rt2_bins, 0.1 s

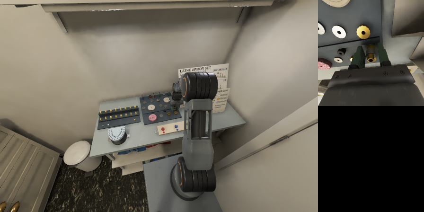R 515 -105 38, 0 0 -100, -1 -100 0, 34. Base. Camera 16 147 664, 65 -16 -75, -24 -97 0

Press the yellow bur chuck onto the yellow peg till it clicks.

0 128 128 128 128 128 128 254 128 128 128
